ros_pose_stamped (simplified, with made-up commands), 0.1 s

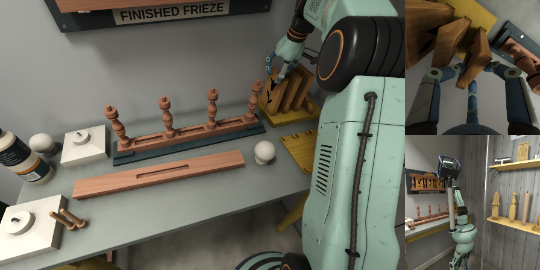R 581 -268 164, 17 0 -98, 2 100 1, 37, tips 0 -24 147, 24 14 146, -24 14 146. Base. Head -17 49. Camera 44 188 560, 63 -19 -75, -29 -96 0
pose: {position: {x: 0.5814, y: -0.2679, z: 0.1639}, orientation: {x: 0.009, y: 0.996, z: 0.002, w: 0.087}}
gripper: {position: 0.0370}
thumb: {thumb_x: 0.0000, thumb_y: -0.0237, thumb_z: 0.1466}
index: {index_x: 0.0240, index_y: 0.0143, index_z: 0.1460}
middle: {middle_x: -0.0242, middle_y: 0.0139, middle_z: 0.1463}
base: {forward: 0.0000, left: 0.0000, turn_left: 0.000}
head: {pan: -0.290, tilt: 0.853}

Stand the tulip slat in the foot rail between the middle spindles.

pose: {position: {x: 0.5813, y: -0.2679, z: 0.1639}, orientation: {x: 0.009, y: 0.996, z: 0.002, w: 0.087}}
thumb: {thumb_x: 0.0000, thumb_y: -0.0197, thumb_z: 0.1476}
index: {index_x: 0.0248, index_y: 0.0149, index_z: 0.1463}
middle: {middle_x: -0.0254, middle_y: 0.0141, middle_z: 0.1463}
base: {forward: 0.0001, left: 0.0000, turn_left: 0.000}
